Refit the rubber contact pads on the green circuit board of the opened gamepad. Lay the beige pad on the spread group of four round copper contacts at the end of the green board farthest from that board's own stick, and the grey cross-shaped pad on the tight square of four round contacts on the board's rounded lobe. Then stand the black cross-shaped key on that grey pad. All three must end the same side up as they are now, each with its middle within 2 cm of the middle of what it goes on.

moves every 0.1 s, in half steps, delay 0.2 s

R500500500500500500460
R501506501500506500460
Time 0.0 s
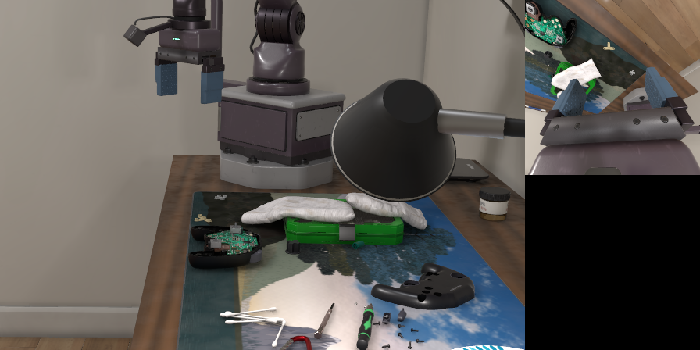C514 R471555604500600500426500567094e496461659

R503516500500516500460
R506530500500528500474
R507540501500542500500
R510548501500556500500
R510552501500568500500
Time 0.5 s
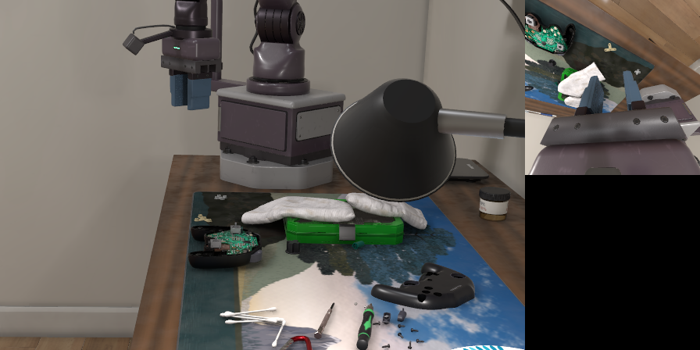C514 R472560604500600500438500578034e496462657

R509550502500572500500
R509548502500574500500
R507548501500574500500
R507548501499574501500
R507548501499574501500
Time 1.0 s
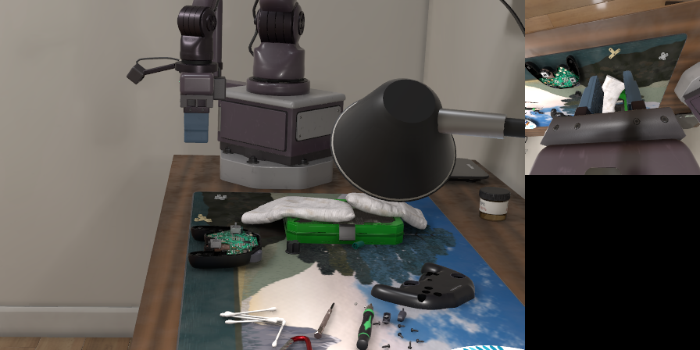C514 R474574605500600500499500600034e497467649

R506550500500574500500
R504550501500570500500
R504548501500564500500
R504546501499556499500
R503544500499546501500
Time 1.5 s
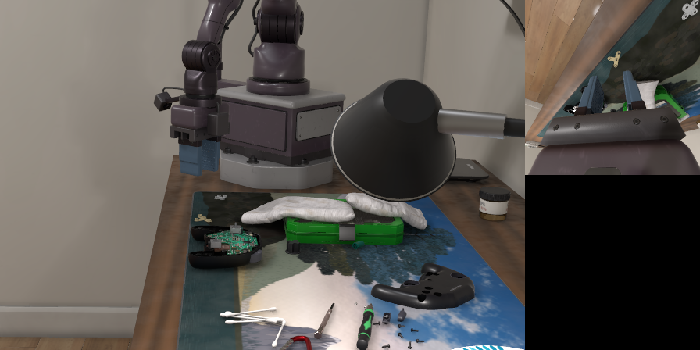C514 R476587605500600500563500578034e500475639

R501538499500530500500
R501528499
R500518500
hold
R500502500
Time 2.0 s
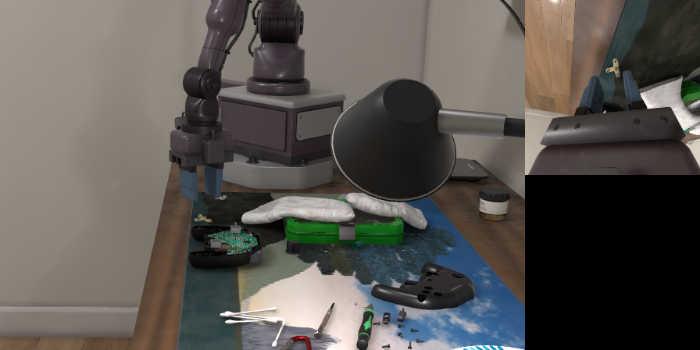C514 R477597605500600500583500556034e500482632

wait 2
R500502500
R500512500
R501522499
R501528499
R500528500
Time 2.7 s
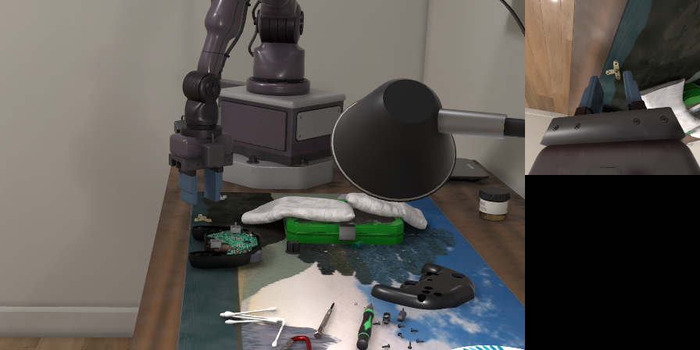C514 R476599605500600500582500557034e499484631

R500524500
R500520500
R500514500
R500508500
hold
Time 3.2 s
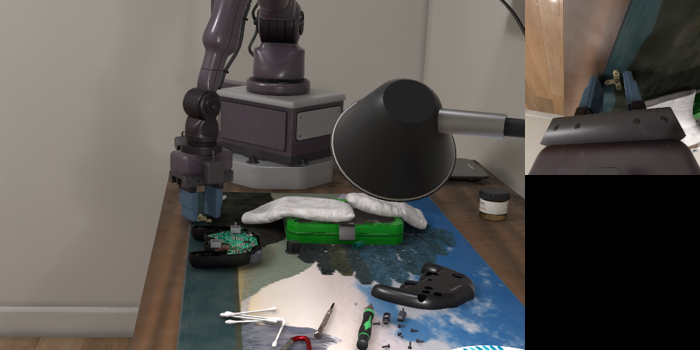C514 R477606605500600500582500557034e497489628

hold
R500502500500500500483
hold
hold
hold
R500502500500500500497
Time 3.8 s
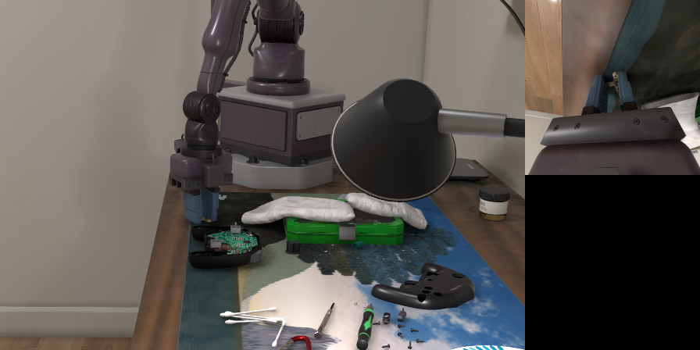C514 R477607605500600500582500557018e497489627

hold
hold
R500488500
R501474499500498500500
R502460491500482500500
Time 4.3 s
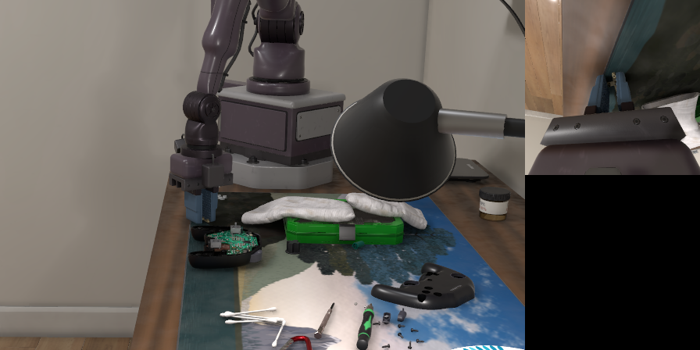C514 R477607605500600500582500557015e497489627

R506454481500462500500
R511456467500442500500
R515464457500430500500
R518474454500428500500
R518480454500426500500
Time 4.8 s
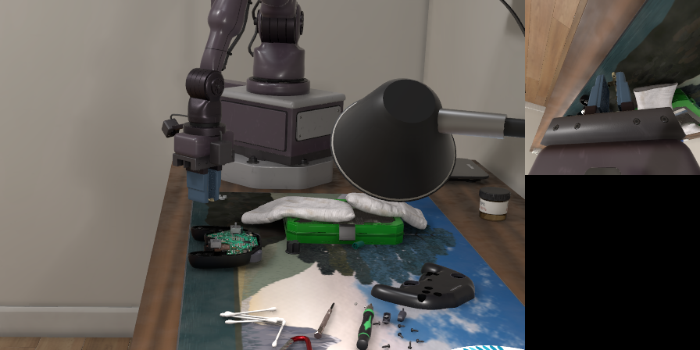C514 R478596599500600500559500581015e500483631

R516484455500426500500
R513488455500428500500
R515490457500428500500
R515492457500426500500
R514494458500426500500
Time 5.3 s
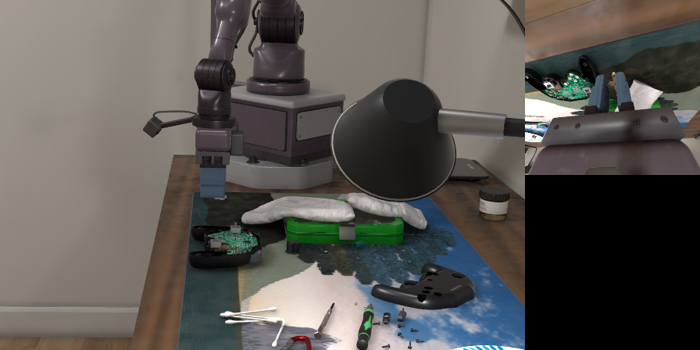C514 R483591587500600500492500600015e499483631

R515494460499428499500
R516496458499428499500
R515498457500426500500
R515498457500426500500
R516498455499426501500
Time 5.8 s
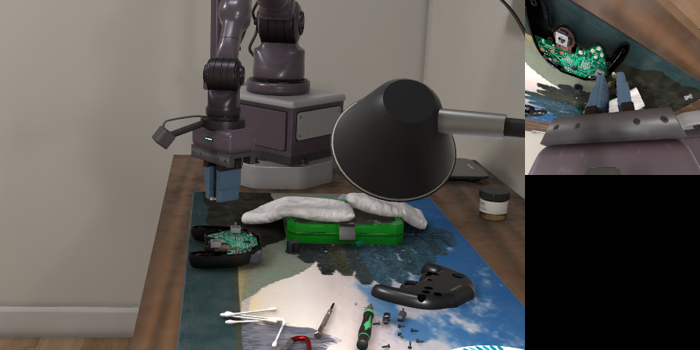C514 R487589575500600500430500571015e496487629

R516500452499426501500
R517502451500428500500
R516504452500432500500
R515506454500438500500
R514508458500448500500
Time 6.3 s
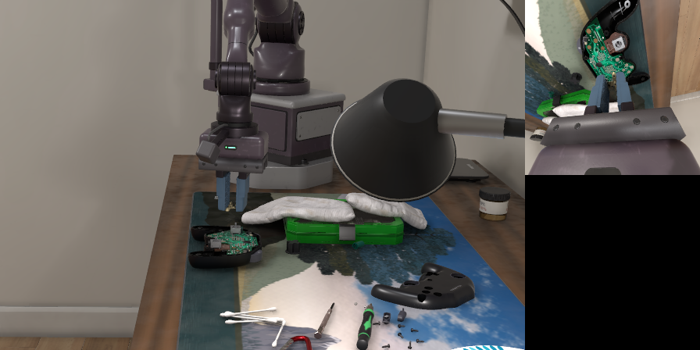C514 R492589562500600500400500509015e494496624

R514510464499460499500
R510512474499474499500
R508512483500486500500
R505510491500494500500
R503506497
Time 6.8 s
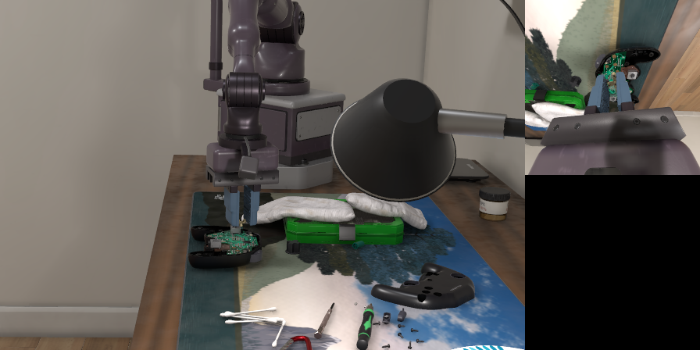C514 R495592553500600500404500470015e494507620

hold
hold
R499510499
R500520497
R501526499
R500526500
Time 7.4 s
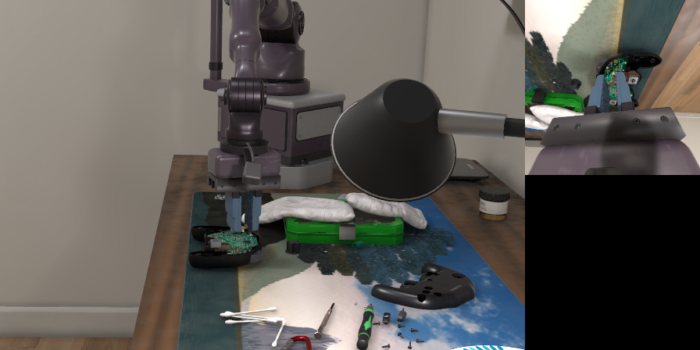C514 R495594552500600500405500469015e495510619

R500522500
R500518500
R500512500
R500508500
hold
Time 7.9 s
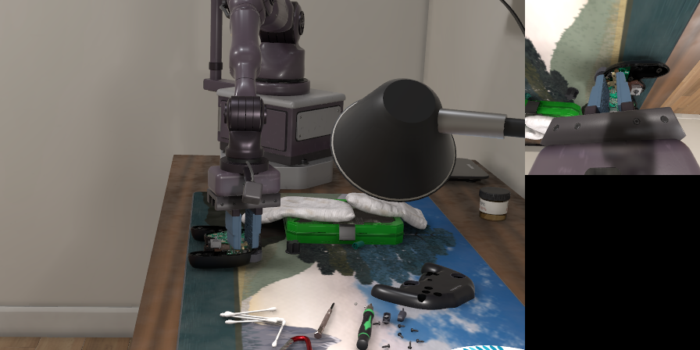C514 R495600552500600500405500469015e495515617

hold
hold
hold
R499500501500498500513
hold
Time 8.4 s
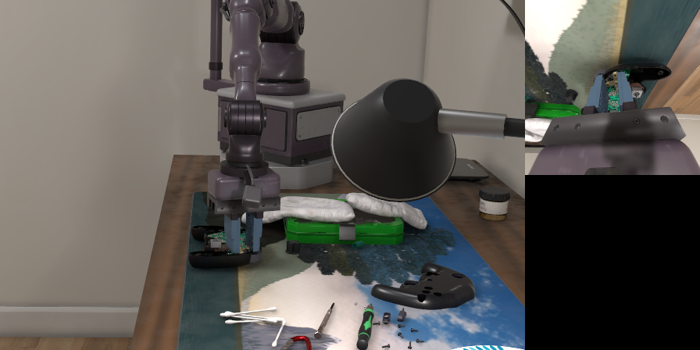C514 R495601552500600500405500469019e495515617

hold
hold
hold
hold
R500486500
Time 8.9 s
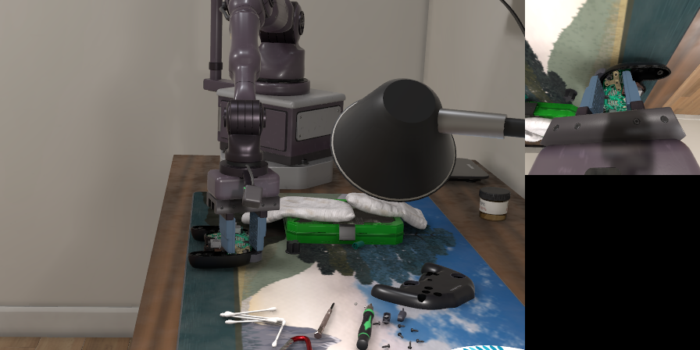C514 R495601552500600500405500468032e495515617

R500472503
R498462520500504500500
R495458541500508500500
R491466567500512500500
R487476588500516500500
R486486598501518501500
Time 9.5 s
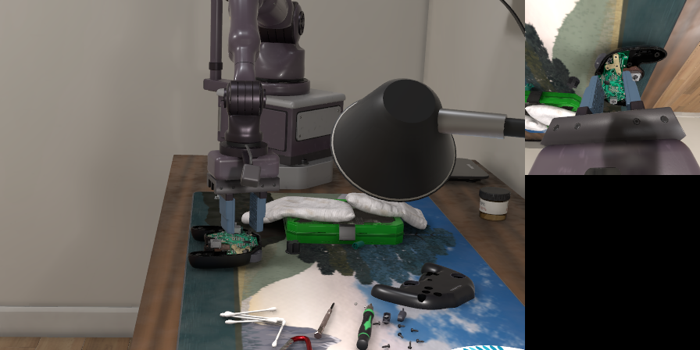C514 R495594557500600500404500471032e494505620

R485490603501522501500
R487494604501524499500
R488496603501524499500
R487500601500524500500
R485502603501526501500
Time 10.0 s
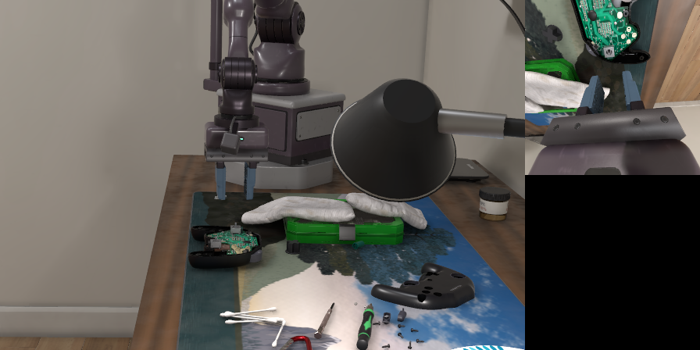C514 R491589583500600499401500489032e491484633

R487504604503526500500
R488506603501524499500
R487508601500524500500
R486510598500522500500
R488514591503520500500
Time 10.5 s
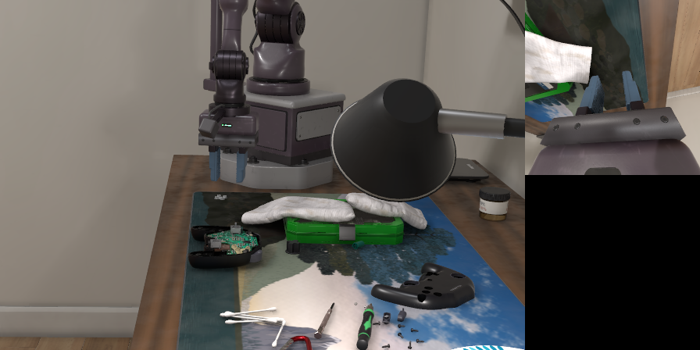C514 R487590611500600500401500513032e491473643

R490518583503516500500
R492520568500512500500
R493520553500508500500
R496520534
R497518519501502501500
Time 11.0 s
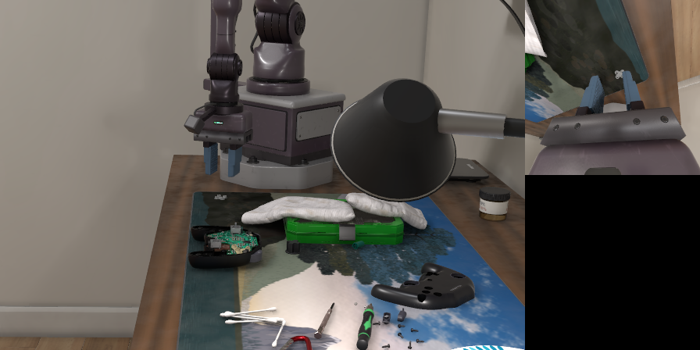C514 R484594635500600499405500530032e488471647

R498512509500502500500
R499506501
R500502500
hold
hold
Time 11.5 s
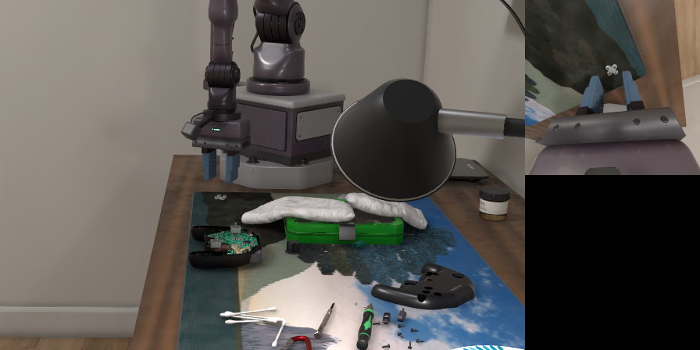C514 R483598640500600500405500533032e486474644

R500510500
R500522500
R500528497
R501528499
R500524500
R500518500
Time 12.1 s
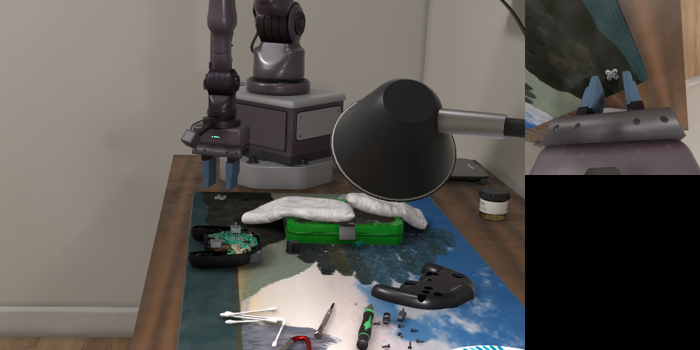C514 R483602640500600500405500533032e485478640

R500512500
R500508500
hold
hold
hold
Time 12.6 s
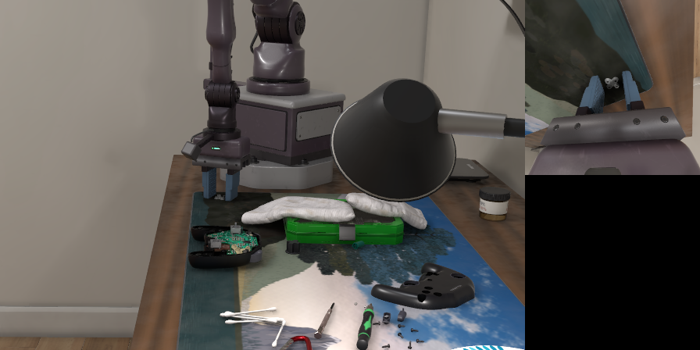C514 R483607640500600500405500533032e484483636

R500500500500500500482
hold
hold
hold
hold
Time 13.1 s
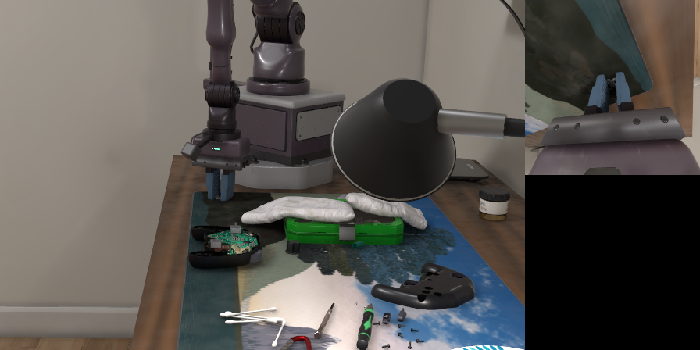C514 R483607640500600500405500533015e484483636

hold
R500486500
R500470497
R500454479500504500500
R499446456500508500500
R501450428500512500500
R501462406500514500500
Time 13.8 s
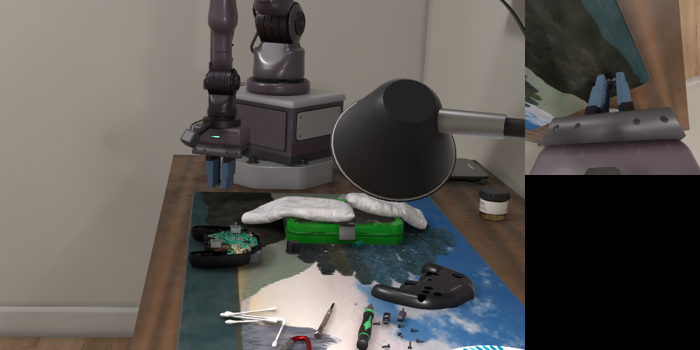C514 R483599637500600500406500534015e486477641

R503472395500518500500
R505478391500520500500
R502486391500520500500
R502492391500520500500
R500496390500520500500
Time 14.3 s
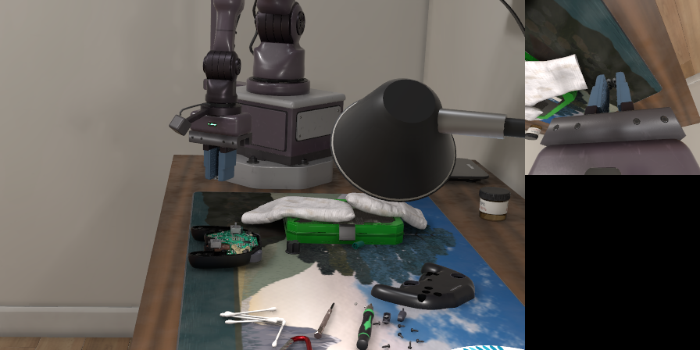C514 R484590610500600500413500549015e492473642

R502498391499518499500
R501502398497516500500
R500506408499514501500
R499510424500510500500
R501512439499508499500
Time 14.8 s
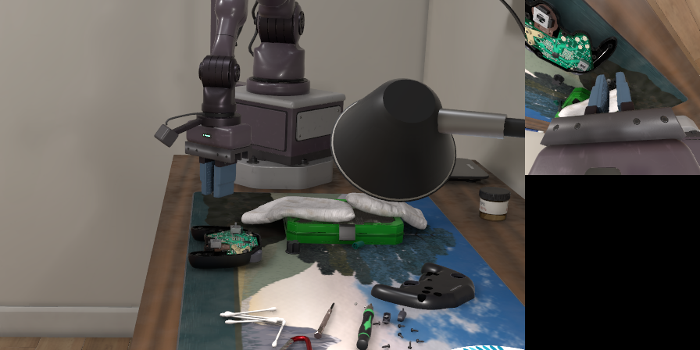C514 R485590581500600500423500563015e496484631

R501512457
R499512475499502501500
R498510487
R500506494
hold
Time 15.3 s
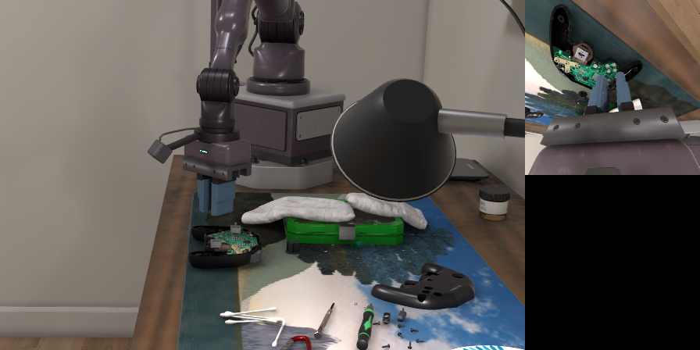C514 R485593568500600500426500567015e496495624

hold
hold
R500510500
R500520500
R500526500
R499526499
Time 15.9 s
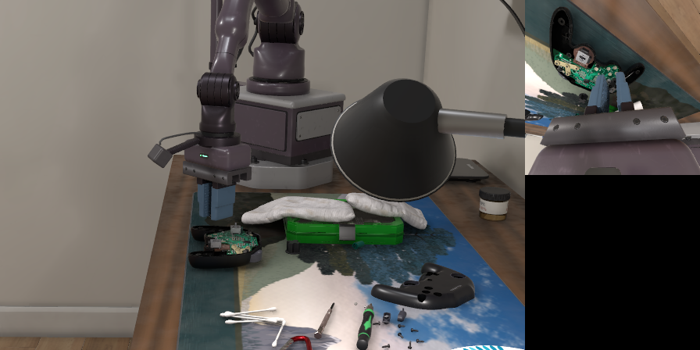C514 R485595568500600500426500567015e497496624

R500522500
R500516500
R500512500
R500508500
hold
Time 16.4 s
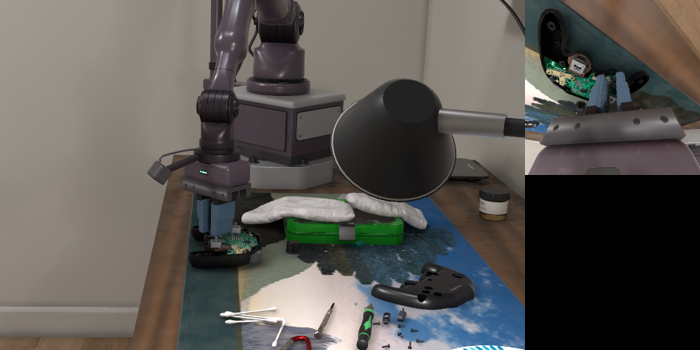C514 R485601568500600500426500567015e496500622

hold
hold
R500500500500500500516
hold
hold
hold
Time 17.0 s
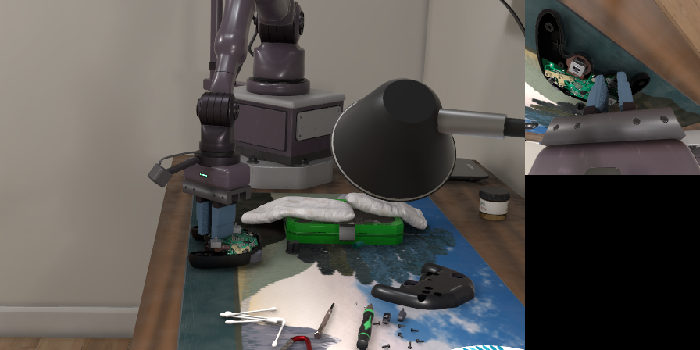C514 R485601568500600500426500567029e496501621

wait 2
R500486500
R503472500
R514456499500498500500
R531450498500494500500
R561458498500486500500
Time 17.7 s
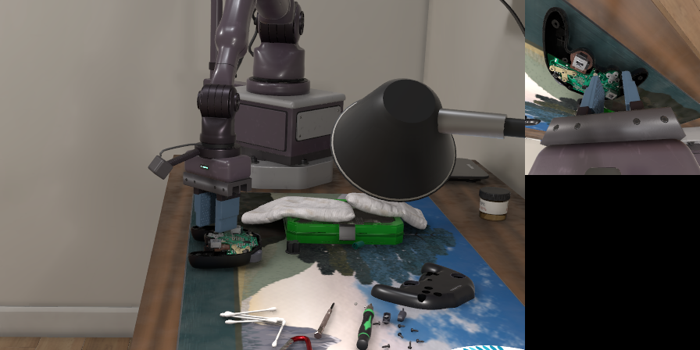C514 R485597568500600500426500567031e496499622

R586476497500480500500
R592494497500480500500
R583508497500480500500
R568518497500484500500
R549524496500490500500
